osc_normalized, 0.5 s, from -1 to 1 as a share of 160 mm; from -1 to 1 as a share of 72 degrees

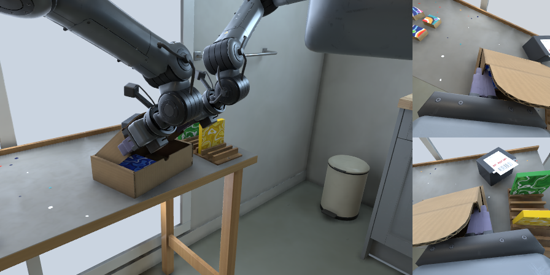R 474 -104 121, 78 -1 -63, -4 -100 -4, 2. L 475 101 121, 78 0 -63, 3 -100 4, 2. Base. Camera -47 564 410, 51 -78 -36, -83 -55 3

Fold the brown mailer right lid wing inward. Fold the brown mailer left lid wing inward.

[0.002, 0.004, 0.001, 0.000, 0.000, 0.000, 0.36, 0.000, 0.000, -0.003, 0.000, 0.000, 0.000, 0.36, 0.000, 0.000, 0.000]
